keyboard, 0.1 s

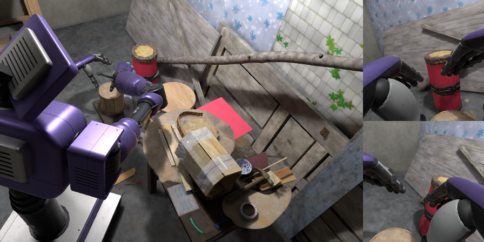R -349 1551 1600, -30 89 34, 33 -24 91, 168, tips 26 -19 216, 37 182 218, 7 183 219, -22 184 213, -49 181 180. L -468 1554 1640, 54 83 11, -33 33 -88, 168, tips 26 19 216, 37 -183 218, 7 -183 219, -22 -184 213, -49 -181 180. Camera 1925, 6 78 62, 100 -8 0

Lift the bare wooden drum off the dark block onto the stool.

R> a1 f11 s4 L> a1 f12 s4
